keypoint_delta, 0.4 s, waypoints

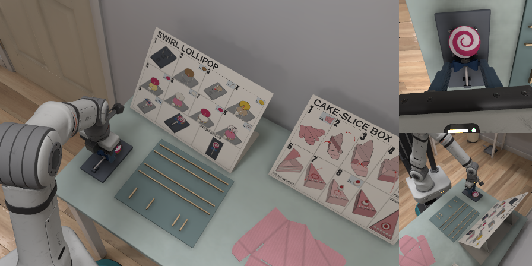R -205 1015 564, 0 100 0, 86 0 -50, 51. Camera 1053, 7 84 54, 100 -9 0

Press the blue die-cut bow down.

R500493500
